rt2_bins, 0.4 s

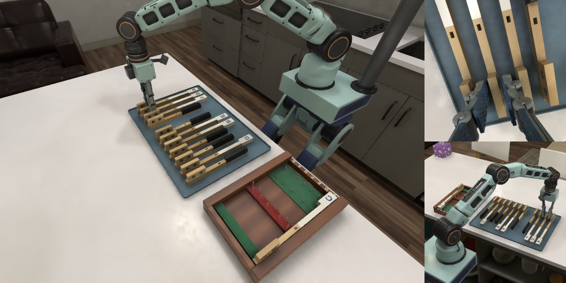R 621 -257 54, 0 0 -100, -5 100 0, 22. Base. Camera 770 459 562, -35 -60 -72, -86 51 -1

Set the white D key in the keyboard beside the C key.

0 128 128 128 128 128 128 253 128 128 128
